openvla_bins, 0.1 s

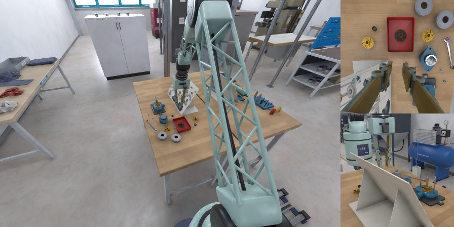R 79 -90 1129, -2 74 68, -98 12 -16, 32. Camera 858, 0 -75 -66

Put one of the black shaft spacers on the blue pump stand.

143 137 123 128 125 126 47
